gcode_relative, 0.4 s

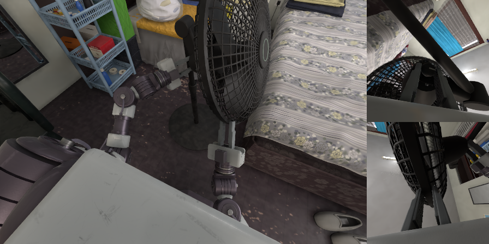R 420 21 713, 66 30 68, 8 88 -46, 20. L 629 232 724, 87 -49 8, 17 45 87, 29. Camera 117 31 1108, 50 24 -84, 43 -90 0

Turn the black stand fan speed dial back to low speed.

T1 G91 G1 X0.0 Y0.0 Z0.0 A0.0 B0.0 C0.0 S0.0
T2 G91 G1 X0.1 Y-0.6 Z0.2 A0.1 B-1.0 C0.4 S0.0
